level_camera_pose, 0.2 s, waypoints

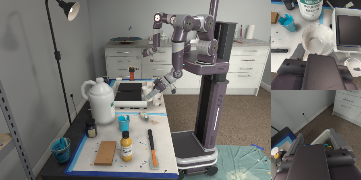R 42 436 1831, -67 46 58, 66 0 75, 86. L 73 490 1024, -74 67 4, 13 8 99, 61. Base. Camera 648, -1 41 91, 100 2 0
R511609708433546558566500575086 L518623506426567504513508599061 B500500500

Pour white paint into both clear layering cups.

L515623492426567495500507600059
